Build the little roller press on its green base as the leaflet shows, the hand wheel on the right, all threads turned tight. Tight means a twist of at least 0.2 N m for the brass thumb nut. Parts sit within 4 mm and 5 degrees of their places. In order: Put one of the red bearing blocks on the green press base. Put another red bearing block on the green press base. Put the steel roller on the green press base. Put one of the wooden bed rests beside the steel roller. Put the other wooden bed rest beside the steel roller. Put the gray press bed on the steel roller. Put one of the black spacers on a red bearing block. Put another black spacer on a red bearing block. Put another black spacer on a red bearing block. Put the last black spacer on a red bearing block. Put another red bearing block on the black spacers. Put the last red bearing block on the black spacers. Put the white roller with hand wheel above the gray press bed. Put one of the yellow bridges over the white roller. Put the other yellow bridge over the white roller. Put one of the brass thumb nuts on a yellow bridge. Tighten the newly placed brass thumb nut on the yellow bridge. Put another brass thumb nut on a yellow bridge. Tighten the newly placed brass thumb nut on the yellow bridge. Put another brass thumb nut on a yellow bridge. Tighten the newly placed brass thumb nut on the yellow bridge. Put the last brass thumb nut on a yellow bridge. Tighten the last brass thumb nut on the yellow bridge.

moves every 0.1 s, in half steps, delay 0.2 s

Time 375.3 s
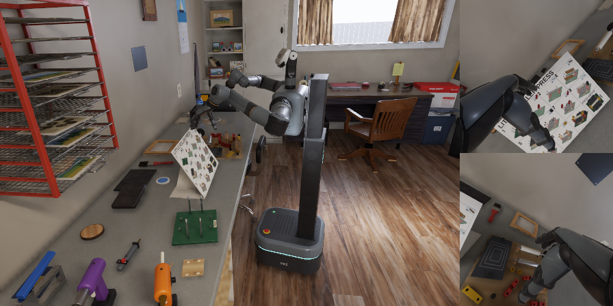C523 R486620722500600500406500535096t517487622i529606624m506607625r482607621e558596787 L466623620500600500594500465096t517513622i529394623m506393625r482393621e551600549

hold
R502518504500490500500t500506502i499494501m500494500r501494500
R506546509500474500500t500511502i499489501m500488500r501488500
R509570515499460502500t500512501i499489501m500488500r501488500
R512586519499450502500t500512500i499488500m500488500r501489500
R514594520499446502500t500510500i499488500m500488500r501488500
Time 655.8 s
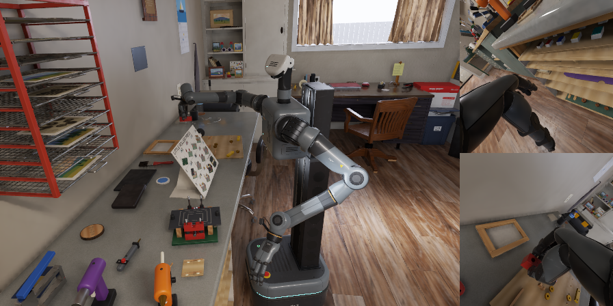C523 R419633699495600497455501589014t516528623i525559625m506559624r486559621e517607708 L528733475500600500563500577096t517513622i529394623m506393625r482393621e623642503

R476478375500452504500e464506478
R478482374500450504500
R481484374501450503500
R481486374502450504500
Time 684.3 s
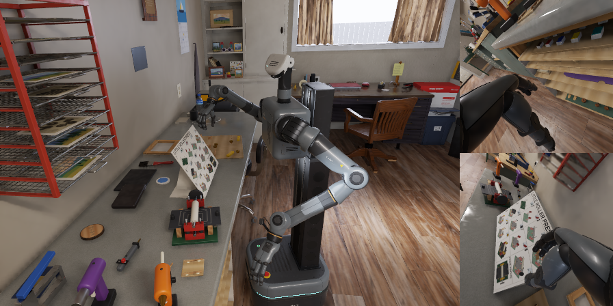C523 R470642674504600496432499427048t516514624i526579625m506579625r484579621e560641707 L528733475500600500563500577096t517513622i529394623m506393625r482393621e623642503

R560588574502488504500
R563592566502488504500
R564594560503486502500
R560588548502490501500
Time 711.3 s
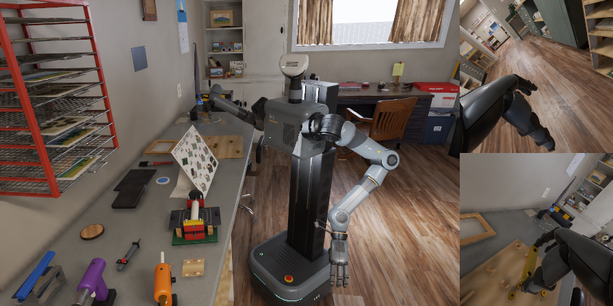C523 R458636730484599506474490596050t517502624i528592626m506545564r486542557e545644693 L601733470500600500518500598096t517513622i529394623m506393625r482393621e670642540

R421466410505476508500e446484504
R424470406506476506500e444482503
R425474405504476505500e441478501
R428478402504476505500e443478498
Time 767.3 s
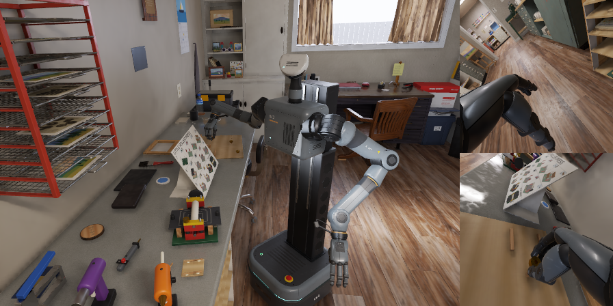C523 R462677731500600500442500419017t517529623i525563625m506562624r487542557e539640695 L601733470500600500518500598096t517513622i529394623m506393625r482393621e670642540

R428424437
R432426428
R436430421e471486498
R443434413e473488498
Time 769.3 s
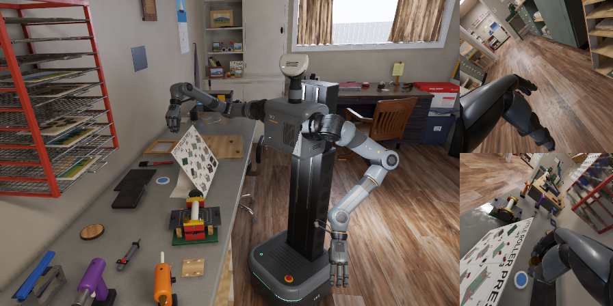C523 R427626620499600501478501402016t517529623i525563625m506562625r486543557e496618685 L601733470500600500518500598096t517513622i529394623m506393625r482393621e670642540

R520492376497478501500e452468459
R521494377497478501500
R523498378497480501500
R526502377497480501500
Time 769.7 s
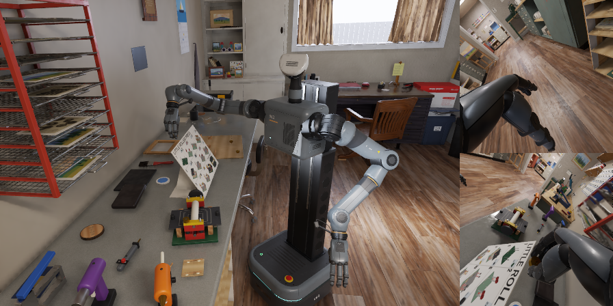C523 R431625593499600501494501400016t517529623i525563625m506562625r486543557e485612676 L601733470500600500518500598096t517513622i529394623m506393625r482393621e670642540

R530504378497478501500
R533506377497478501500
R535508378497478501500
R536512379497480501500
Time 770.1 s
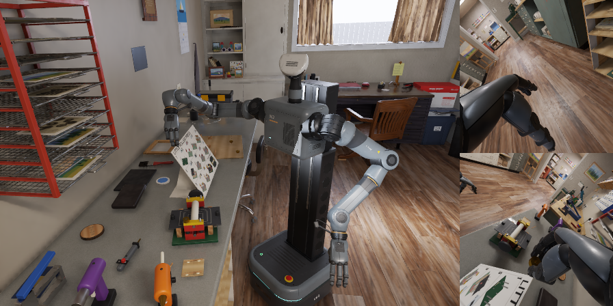C523 R437626563499600500511500401016t517529623i525563625m506562625r486543557e474615658 L601733470500600499518500598096t517513622i529394623m506393625r482393621e670642540

R538518380500480500500
R540522384500478500500
R542524385497478501500
R544530386497480501500
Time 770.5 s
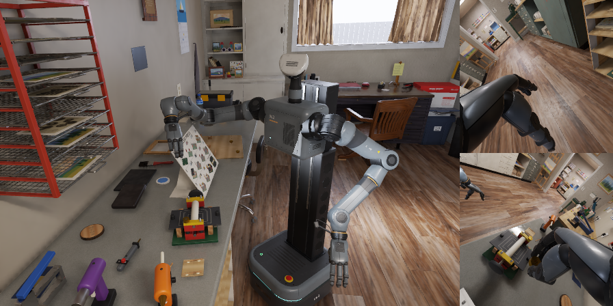C523 R444629540500600501525501403016t517529623i525563625m506562625r486543557e468618636 L601733470500600500518500598096t517513622i529394623m506393625r482393621e670642540

R547536388497480501500
R548544391497478501500
R547552395497478501500
R547564404500484500500
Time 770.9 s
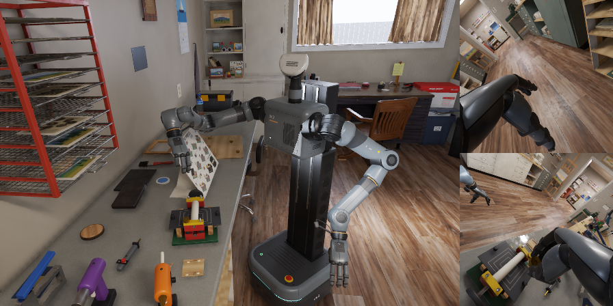C523 R455638513500600500542500409016t517529623i525563625m506562625r486543557e469619615 L601733470500600500518500598096t517513622i529394623m506393625r482393621e670642540

R544574412500488500500
R539588428497492501500e528522447
R533598445
R520596468
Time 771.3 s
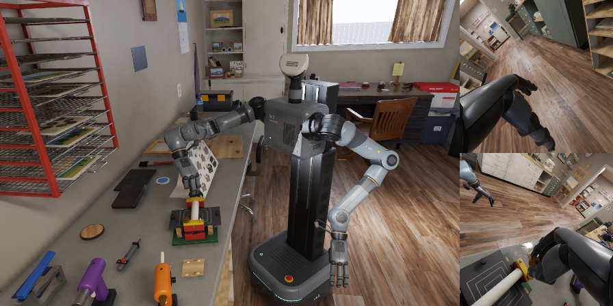C523 R463653497501600501548500412016t517529623i525563625m506562625r486543557e474622599 L601733469500600500518500598096t517513622i529394623m506393625r482393621e670642540

R510582483
R504548493
R503518499
hold
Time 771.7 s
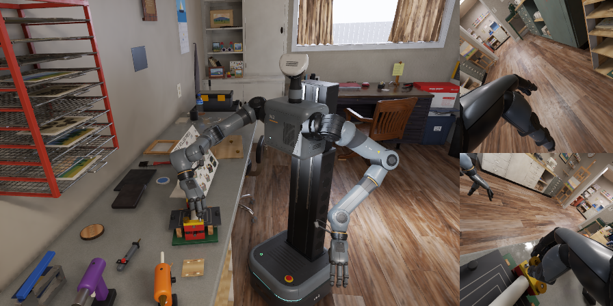C523 R466670492501600500548500412016t517529623i525563625m506562625r486543557e478628595 L601733470500600500518500598096t517513622i529394623m506393625r482393621e670642540

hold
hold
R502502501
R504504500
R503506499
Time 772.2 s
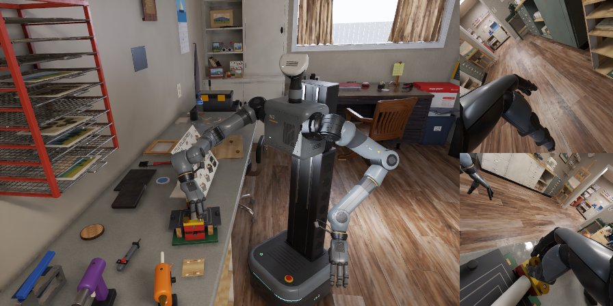C523 R466670492501600500548499412016t517529623i525563625m506562625r486543557e478629596 L601733470500600500518500598096t517513622i529394623m506393625r482393621e670642540

R501508498
R500508500
R502506501
R502504501
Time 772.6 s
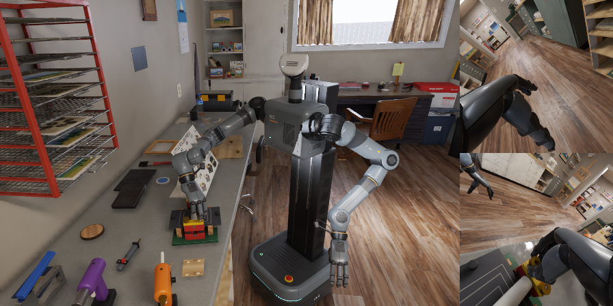C523 R466671492501600500548500412016t517529623i525563625m506562625r486543557e479630596 L601733470500600500518500598096t517513622i529394623m506393625r482393621e670642540

R500504500
R500506500
R500510500
R500510500
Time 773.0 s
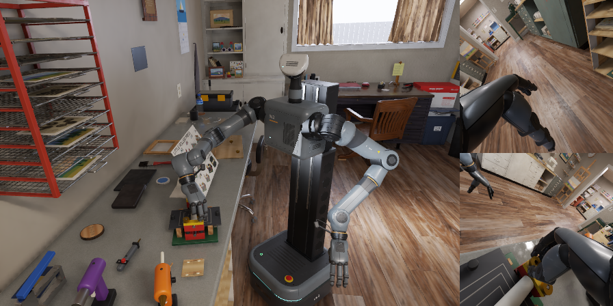C523 R466673492501600500548499412016t517529623i525563625m506562625r486543557e479630596 L601733470500600500518500598096t517513622i529394623m506393625r482393621e670642540

R500508500
hold
hold
Rt501514496i499492497m500493497
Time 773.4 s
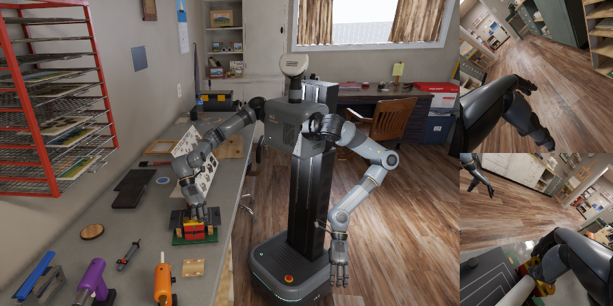C523 R466674492501600499548499413016t517529623i525563625m506562625r486543557e479631596 L601733470500600500518500598096t517513622i529394623m506393625r482393621e670642540

Rt501500500i500499500m500499500
Rt500499500i500501500m500501500
Rt500499500i500502500m500502500
Rt500499500i500502500m500502500
Rt500498500i500503500m500503500
Rt500494500i501506500m500508500r500499504
Rt500496500i500504500m500508499r500499505
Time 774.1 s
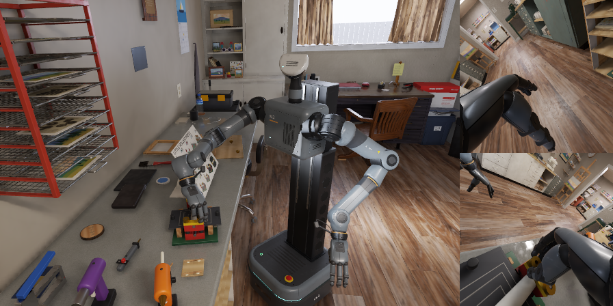C523 R466675492501600500548499412022t517526624i525566625m506565625r486543557e479631596 L601733470500600500518500598096t517513622i529394623m506393625r482393621e670642540

R500500500t500498500m500505500r500499505
Rm500501500r500499505
R512498496m500499500r500499504
R532496487r500499504
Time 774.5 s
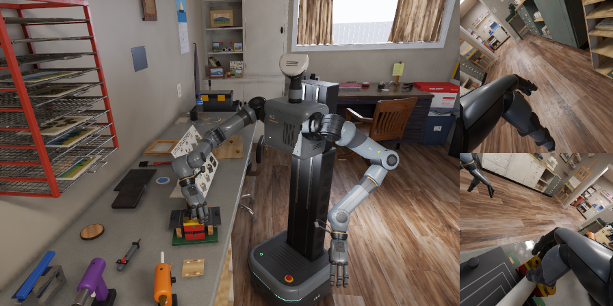C523 R466675492501600500548499412032t517522624i526570625m506572625r487542562e479631596 L601733470500600500518500598096t517513622i529394623m506393625r482393621e670642540

R539496479m500499500
R533498473
R517498468t500506499
R500500465t499507499
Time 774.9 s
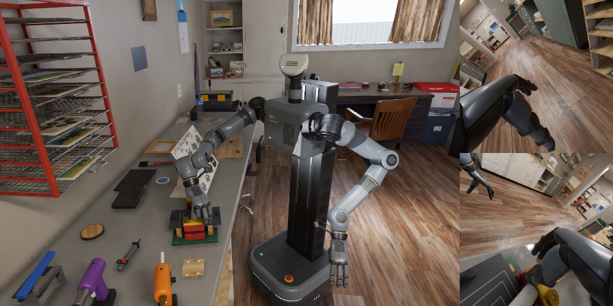C523 R472674489501600500548500412036t517518624i526570625m506571625r487540566e481631593 L600733470500600499518501598096t517513622i529394623m506393625r482393621e670642540

R484500469t498507499
R466500479t496504499
R461500495t495501500
R462502512t496498500 L497500501
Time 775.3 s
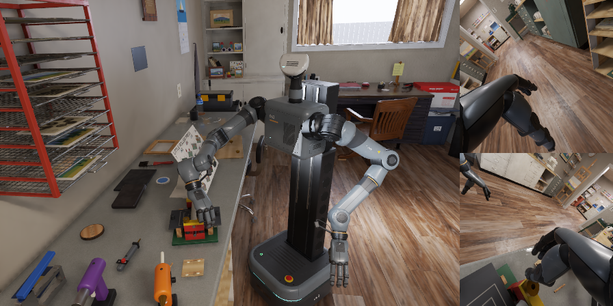C523 R472674482501600500548500412027t520526623i526570625m506571625r487540567e484627585 L601733470500600500518500598096t517513622i529394623m506393625r482393621e670642540

R472502527t497495501
R487502537t499493501
R506502536t501491502
R523502531t504490502e482518541
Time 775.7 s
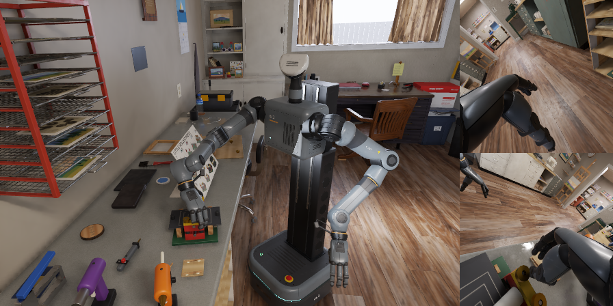C523 R466674485500600499549499413024t512530622i526570625m506571625r487540567e482628589 L600733469500600500518500598096t517513622i529394623m506393625r482393621e670642540

R539502517t506494501e489514529
R543500498t508499500
R533500480t506503500 L503500499
R519500469t505506500
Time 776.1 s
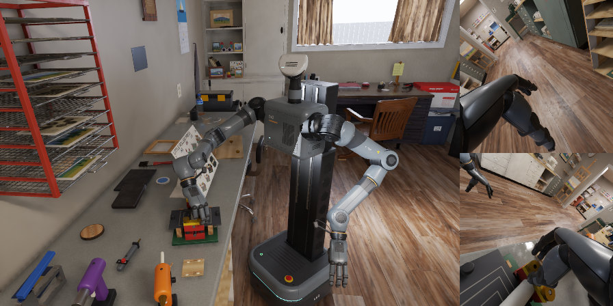C523 R470674490500600500548500412038t514516624i526570625m506571625r487540567e480631595 L600733470500600499518501598096t517513622i529394623m506393625r482393621e670642540

R500500465t502507500
R484500469t499508499
R470500480t497507499
R461500495t495503499
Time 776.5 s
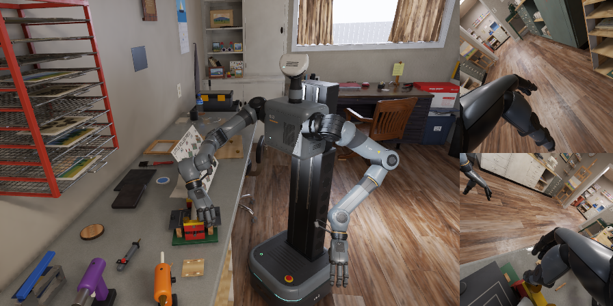C523 R473674484501600500548499412033t523521624i526570625m506571625r487540567e483628587 L601733470500600500518501598096t517513622i529394623m506393625r482393621e670642540

R462502512t494499500
R469502528t494496501 L497498501
R484504537t495492501 L497498501
R503504542t498488502
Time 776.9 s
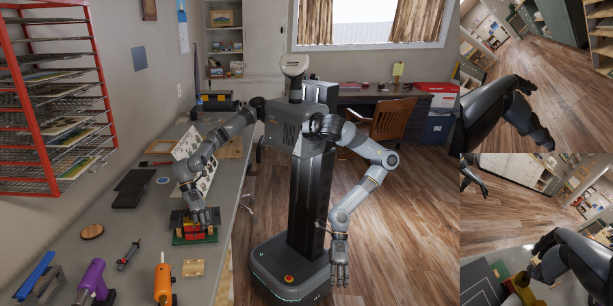C523 R467674483501600499549499413022t518532622i526570625m506571625r487540567e483627586 L601733470500600500518500598096t517513622i529394623m506393625r482393621e670642540

R520506536t502484503
R534504525t507482504
R544502505t512489503
R539500482t509499501 L504500500
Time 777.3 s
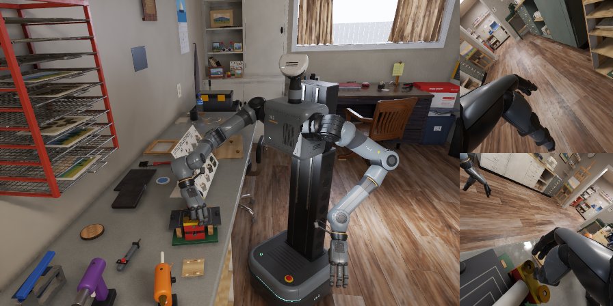C523 R467675489500600500548500412034t507520623i526570625m506571625r487540567e480631594 L600733469500600500518500598096t517513622i529394623m506393625r482393621e670642540

R522502469t505503500
R499502464t503505499 L501502498
R483500471t500507499
R467498482t498507499
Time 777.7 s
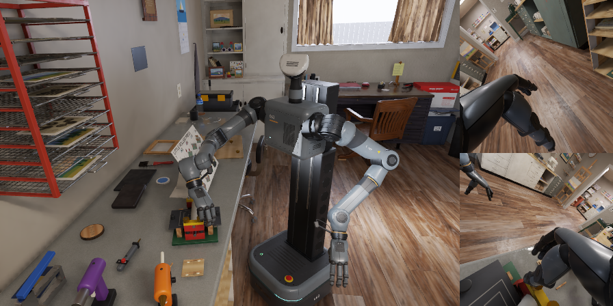C523 R474675485501600500548500412039t521515625i526570625m506571625r487540567e483630589 L601733470500600500518500598096t517513622i529394623m506393625r482393621e670642540

R458500496t496504500 L498500499
R459504513t495500500
R469504528t493496501
R482506541t492492501 L496498502
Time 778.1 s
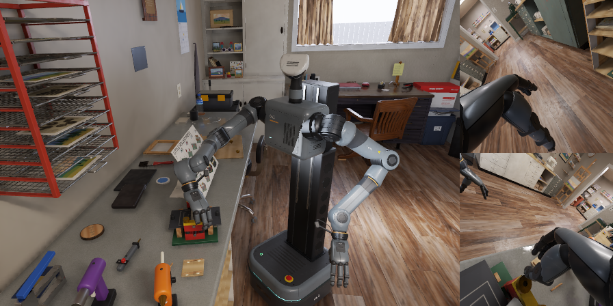C523 R468674482501600500549499413023t522531622i526570625m506571625r487540567e484627585 L601733469500600500518500598096t517513622i529394623m506393625r482393621e670642540

R500506542t494486502e476516546
R515506540t497480504
R525506532t499474505
R532506520t507469506 L500496504
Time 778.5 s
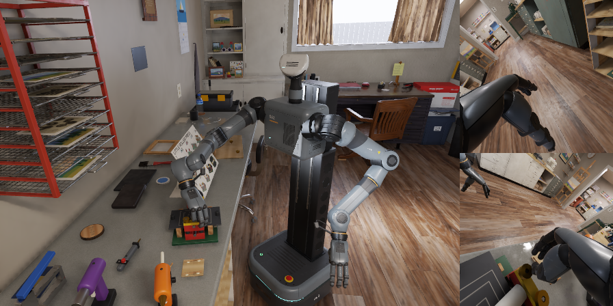C523 R468674486500600498549499413013t509541618i526570625m506571625r487540567e480629592 L600733469500600500518500598096t517513622i529394623m506393625r482393621e670642540

R529506506t512466506
R512506491t512465505
R489506479t506472501
R477506472t501484499 L499500497
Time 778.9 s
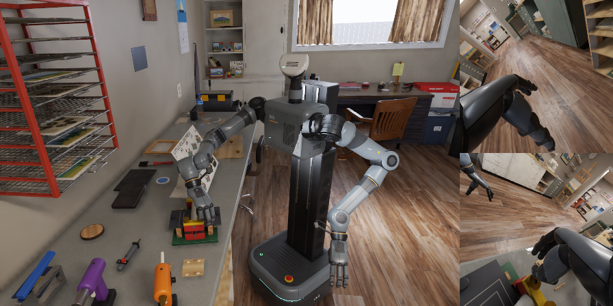C523 R474674487500600500549499413031t517523624i526570625m506571625r487540567e481630591 L600733470500600500518500598096t517513622i529394623m506393625r482393621e670642540

R469506478t499494499
R460504492t494501500 L503502499
R456502506t488507501
R457504521t484510501
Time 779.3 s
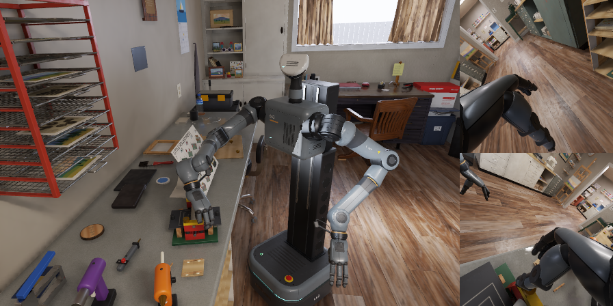C523 R472674482501600500548500412050t533504623i526570625m506571625r487540567e484627586 L601733470500600499518501598096t517513622i529394623m506393625r482393621e670642540

R469504528t480512501
R497504528t484517500 L496500500
R522500525t490514499
R536498515t496510499
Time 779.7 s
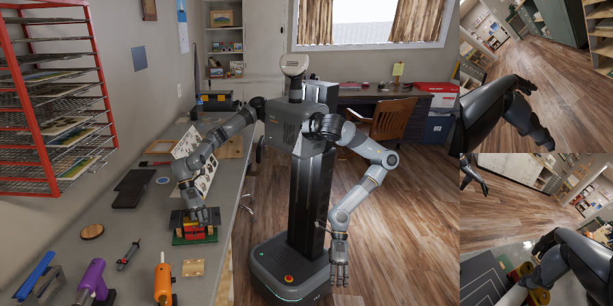C523 R466675487501600500547499412041t518513624i526570625m506571625r487540567e481629591 L600733469500600500518500598096t517513622i529394623m506393625r482393621e670642540

R538498500t501510499
R533498480t505511499
R521498466t505514499
R504498458t503516498 L502502497
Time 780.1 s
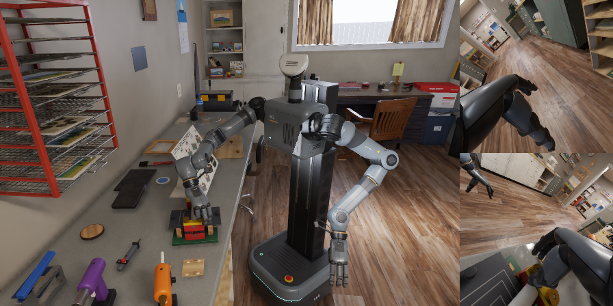C523 R472675490500600500548500412039t512515624i526570625m506571625r487540567e481632594 L600733470500600499518501598096t517513622i529394623m506393625r482393621e670642540

R484500465t499514498
R468500480t499505499
R464500497t500496501
R466500514t500493501 L497498501
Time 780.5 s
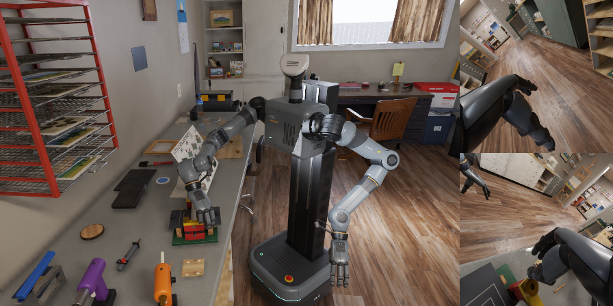C523 R472675482501600500548500413024t517530623i526570625m506571625r487540567e484628585 L601733469500600500518500598096t517513622i529394623m506393625r482393621e670642540

R477500526t500492501 L497500501
R487502537t500490501
R504502540t501487502
R524502538t504485502e481520547
